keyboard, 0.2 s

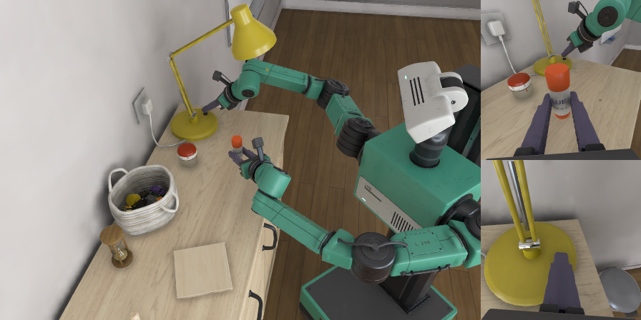R -160 872 1147, -69 64 34, 44 0 90, 0. L -43 827 869, -43 34 84, 89 0 45, 28. Camera 1717, -3 70 71, 100 4 0

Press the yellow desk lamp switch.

R> a1 f8 L> x10
